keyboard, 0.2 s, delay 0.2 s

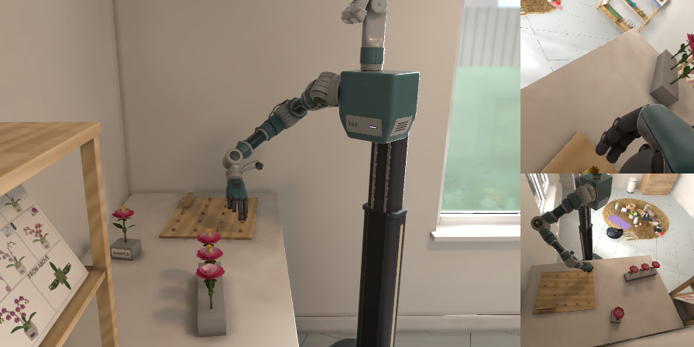R -72 650 1661, 1 100 -1, 18 -2 -98, 22, tips 15 28 125, 24 65 125, 6 66 125, -10 40 66, -21 39 60. Base. Camera 727, 0 28 96, 100 0 0

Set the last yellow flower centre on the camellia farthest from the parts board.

> a2 f11 w1
